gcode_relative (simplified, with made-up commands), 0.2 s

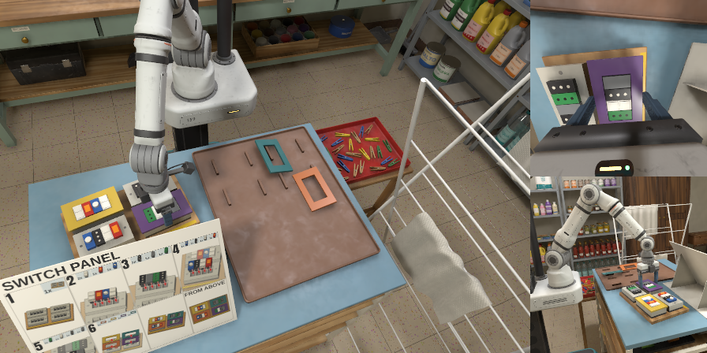R 526 -206 918, 0 -1 -100, 98 19 0, 85. Base. Camera 1052 -190 1779, -51 28 -81, 35 93 10

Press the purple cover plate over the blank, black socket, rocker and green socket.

G91 G1 X0.0 Y0.1 Z-4.3 A0.0 B0.0 C0.0 S75.9
